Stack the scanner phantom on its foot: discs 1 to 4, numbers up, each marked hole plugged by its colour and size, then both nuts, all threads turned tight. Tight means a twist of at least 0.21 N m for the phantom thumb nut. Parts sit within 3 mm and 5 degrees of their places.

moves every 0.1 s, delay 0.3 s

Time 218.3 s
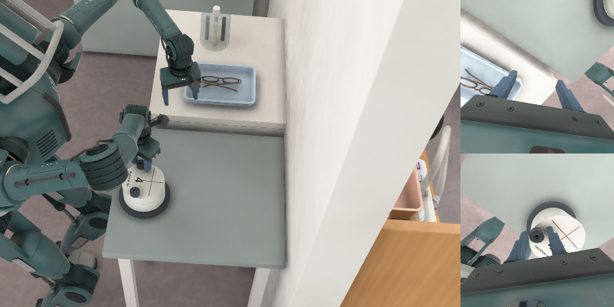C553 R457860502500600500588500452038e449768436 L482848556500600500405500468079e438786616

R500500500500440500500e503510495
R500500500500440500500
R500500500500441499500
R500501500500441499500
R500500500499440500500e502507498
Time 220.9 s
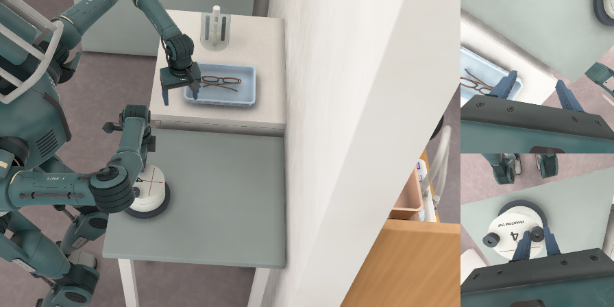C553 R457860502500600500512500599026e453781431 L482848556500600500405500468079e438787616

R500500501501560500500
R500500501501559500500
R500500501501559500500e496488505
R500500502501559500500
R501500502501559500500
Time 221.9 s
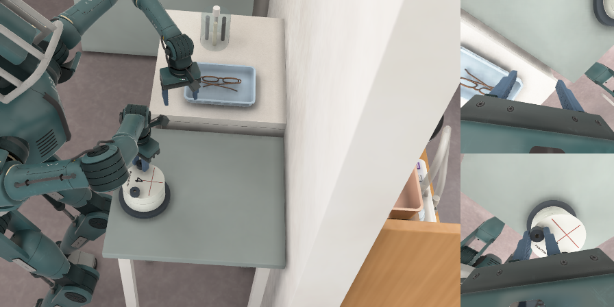C553 R457860501499600499575500433026e449769436 L482848556500600500405500468079e438786616

R501500501501559499500
R501500501501559500500
R501500501501559500500
R501500501501559499500
R501500501501546499500
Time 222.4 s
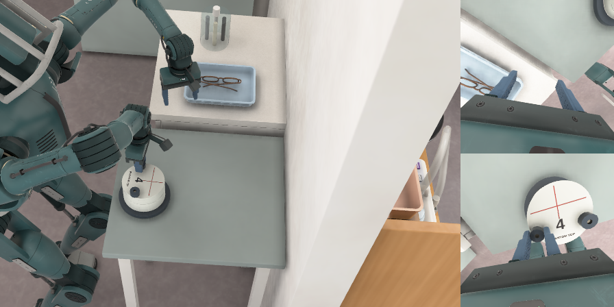C553 R457860502499600499475499403026e445761442 L482848556500600500405500468079e438786616

R501500501501522499500
hold
hold
R501500501500500499512
hold
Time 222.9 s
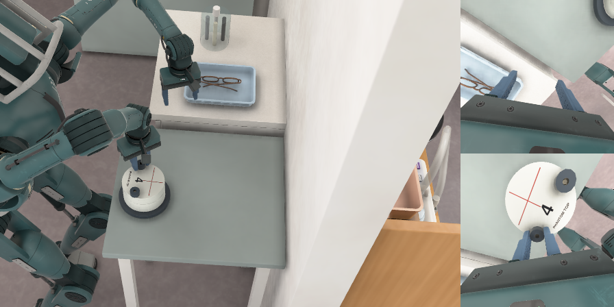C553 R457860502499600500416499446026e440754448 L482848556500600500405500468079e438786616

hold
hold
R500500499501496500500
R500500499500476500500
R500500500500454500500
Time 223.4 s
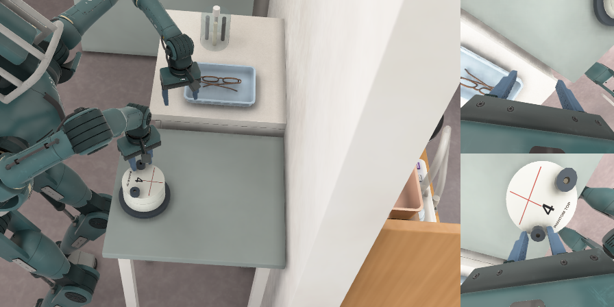C553 R457860502500600500416500446038e440754449 L482848556500600500405500468079e438786616

R500500500500443500500e511514486
R500500500500441500500
R500500500499441499500
R500500500500441499500
R500500500500441500500
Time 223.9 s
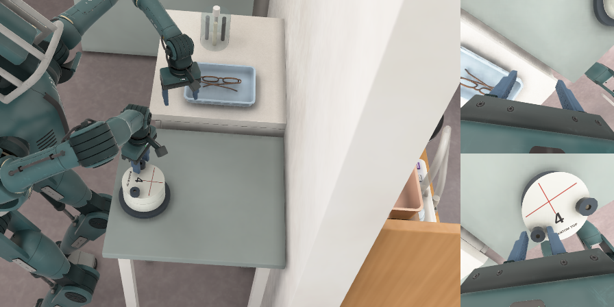C553 R457860502499600500468500405038e444758444 L482848556500600500405500468079e438786616

R500500499500441500500
R500501500499441499500
R500501500499441499500e505512494
R500500500500441500500
R500500500500441500500
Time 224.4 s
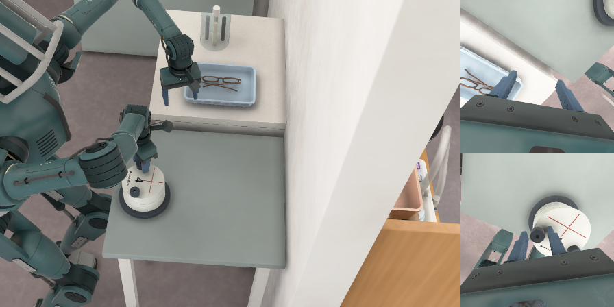C553 R457860502500600500569500428038e448767437 L482848556500600500405500468079e438786616

R500500500500441500500e504512495
R500500500500441500500
R500500500500441500500
R500500500500441499500e502508496
R500500500500442499500
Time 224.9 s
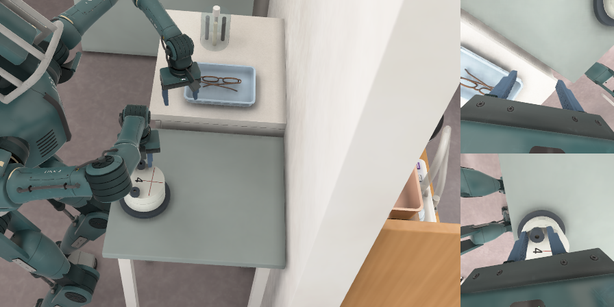C553 R457860502500600500596500529038e451774433 L482848556500600500405500468079e438786616

R500500500499442500500
R500500500499441500500
R501500500500441500500e502508497
R500500500500440500500
R500500499500441499500
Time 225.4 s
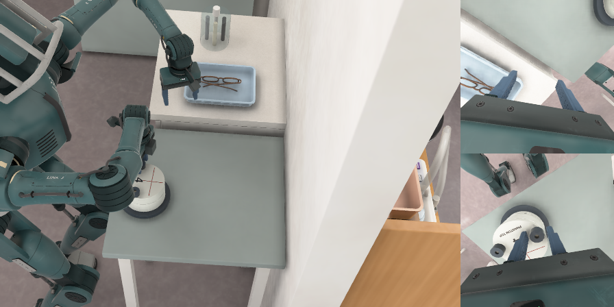C553 R457860502500600500519500598038e452780431 L482848556500600500405500468079e438787616

R500501500500441499500
R500500500499445500483e501504500
R500500500499466500500
R500500500500487500500
hold
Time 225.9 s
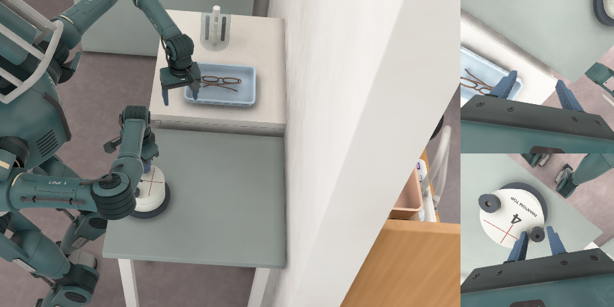C553 R457860502500600500422500562038e453785429 L482848556500600500405500468079e438786616

hold
hold
hold
hold
R501500500500504500493
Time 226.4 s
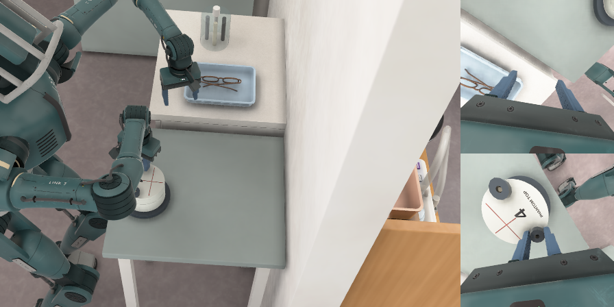C553 R457860502500600500410500545027e454785429 L482848556500600500405500468079e438786616

R501500500500525500504
R501500500500546500500
R501500500500557500500e498491503
R501500500500560500500
R501500500500560500500
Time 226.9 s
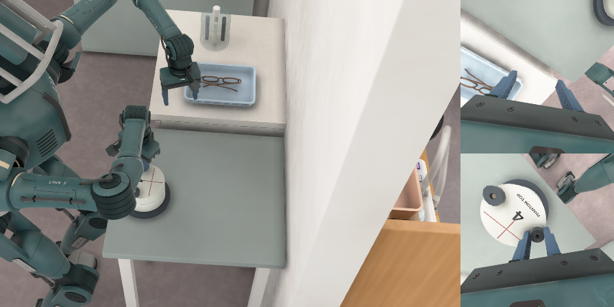C553 R457860502500600500424500564026e453785429 L482848556500600500405500468079e438786616

R501500500500560500500
R501500500501560500500e498490503
R501500500501560500500
R501500501501560500500
R501500501501559500500e497489504
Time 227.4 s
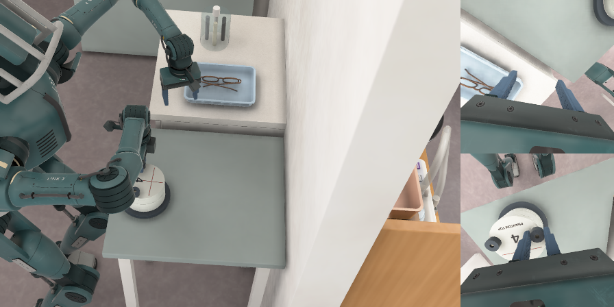C553 R457860502500600500521500598026e453781431 L482848556500600500405500468079e438787616

R501500501501559500500
R501500501501559500500
R501500501501560500500
R501500501501560500500e495486505
R501500501501560500500
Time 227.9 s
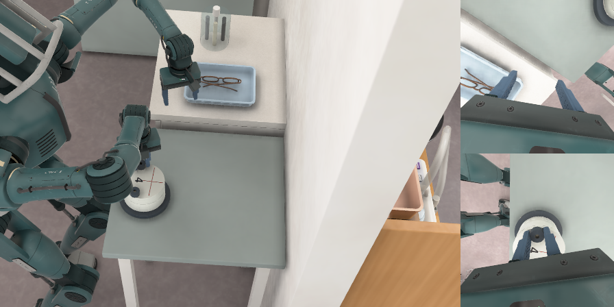C553 R457860502500600499596500526026e451775433 L482848556500600500405500468079e438786616

R501500501501559500500
R501500501501559500500
R501500501501560499500e492483509
R501500501501560499500
R501500501501559500500
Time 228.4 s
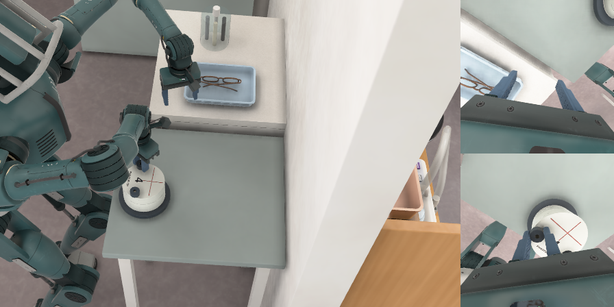C553 R457860502499600499568500427026e449769436 L482848556500600500405500468079e438786616

R501500501501559500500
R501500501501559499500
R501500501501559499500e487481517
R501500501501556500500
R501500501501535499500
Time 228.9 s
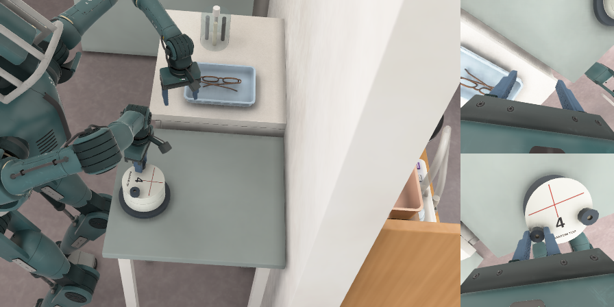C553 R457860501499600499466499406026e445761442 L482848556500600500405500468079e438786616

R501500501501514499500
hold
hold
R501500501501499499512
hold
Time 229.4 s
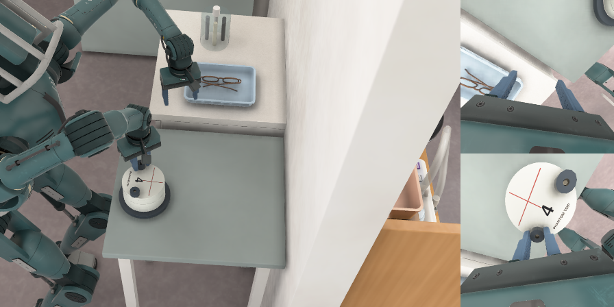C553 R457860501499600500416499446026e441755448 L482848556500600500405500468079e438786616

hold
R500500500500500500500
R500500500500496500500
R499500500500476500500
R499500500500454500500
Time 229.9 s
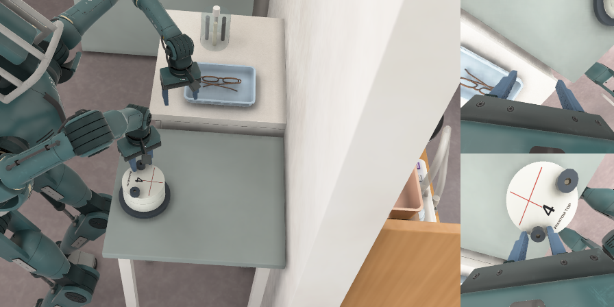C553 R457860502500600500416500445038e441755448 L482848556500600500405500468079e438786616

R500500500500443500500
R501500500499441499500
R500500500499441499500
R499500500500441500500
R500500499500442500500
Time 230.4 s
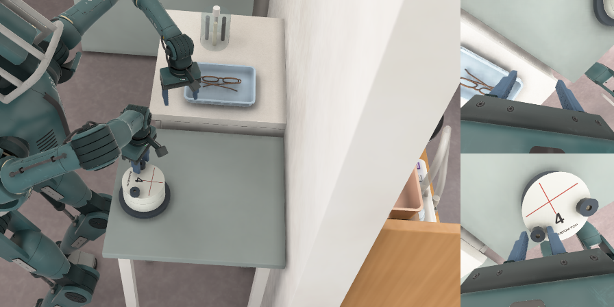C553 R457860502500600500469500405038e444760443 L482848556500600500405500468079e438786616

R500501499500441500500e506513492
R500500500500441500500
R500500500500442499500
R501500500500441499500
R500500500499441500500
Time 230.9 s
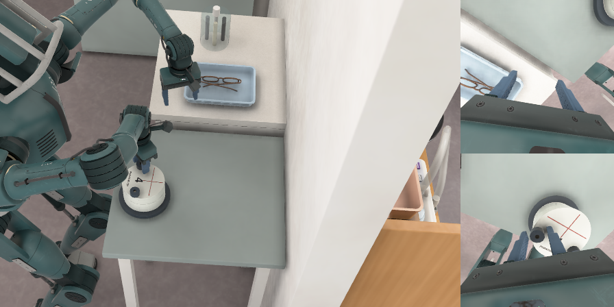C553 R457860502500600500569500428038e449768437 L482848556500600500405500468079e438786616

R500500500499440500500e503510496
R500500500500441500500
R500500500500441500500
R500500500500441500500
R500501500500441500500e502507497
